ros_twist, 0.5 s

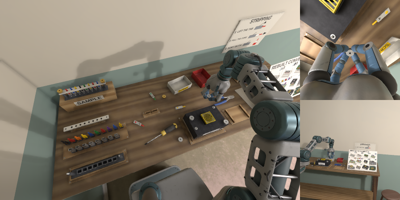R 425 480 112, 0 -1 -100, 11 99 -1, 17, tips 0 -19 157, 19 0 157, 0 18 157, -18 0 157. Base. Head 70 58. Camera -36 228 696, 18 50 -85, 94 -34 0

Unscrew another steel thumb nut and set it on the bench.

twist: {linear: {x: 0.001, y: 0.025, z: -0.141}, angular: {x: 0.00, y: 0.00, z: -1.18}}
gripper: {position: 0.003}
thumb: {thumb_x: 0.000, thumb_y: -0.002, thumb_z: 0.002}
index: {index_x: 0.000, index_y: 0.000, index_z: -0.002}
middle: {middle_x: 0.000, middle_y: 0.000, middle_z: 0.000}
ring: {ring_x: -0.002, ring_y: 0.000, ring_z: 0.002}
cmd_vel: {linear: {x: 0.000, y: 0.000}, angular: {z: 0.000}}
head: {pan: 0.00, tilt: 0.00}
